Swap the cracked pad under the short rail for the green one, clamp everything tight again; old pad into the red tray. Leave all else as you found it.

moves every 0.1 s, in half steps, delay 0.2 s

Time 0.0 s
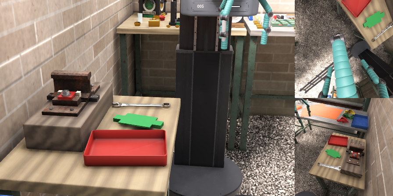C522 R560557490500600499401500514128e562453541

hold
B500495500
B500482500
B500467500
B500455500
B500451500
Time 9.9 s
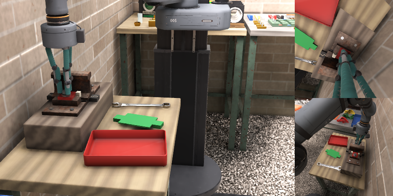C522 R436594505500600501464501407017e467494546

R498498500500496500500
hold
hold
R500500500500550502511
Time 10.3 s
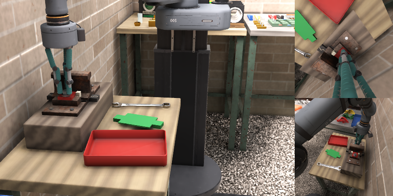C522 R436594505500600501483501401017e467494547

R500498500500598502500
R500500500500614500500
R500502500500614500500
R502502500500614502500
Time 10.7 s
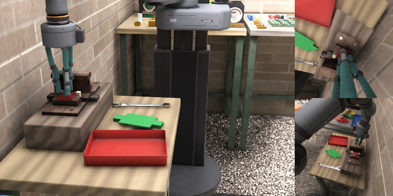C522 R436594505500600500431500427029e468493546

R502500500500614502500
R500498500500614500500
R500500500500616500500
R500500500502614502500
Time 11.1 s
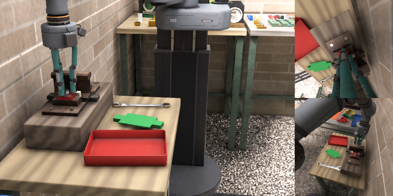C522 R436594505500600500400500505029e469493545

R500500500502614502500
R500500500500614500500
R500500502500614500500
R500500500500614502500
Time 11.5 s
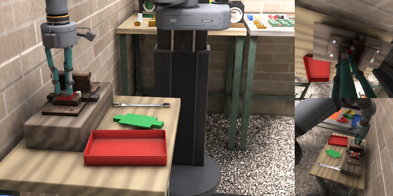C522 R436594505500600501432500573029e471494544

R502500500500614502500e517510494
R502500500500614502500
R500500500502614502500
R498500500502616502500
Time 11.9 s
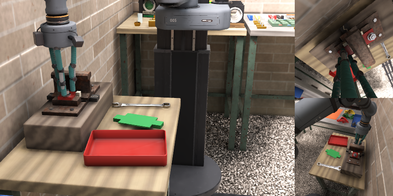C522 R436594505500600500512500599029e473496544

R498500500500616502500
R502500500500614502500
R502500500500614502500
R500500500500614500500
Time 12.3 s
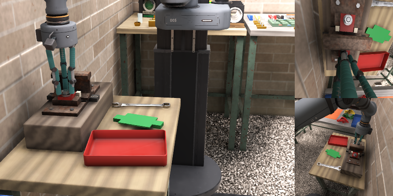C522 R436594505500600500589500545029e475499543

R498500500500614500500
R498502500502614502500
R500500500502608502483
R502500498500566500500
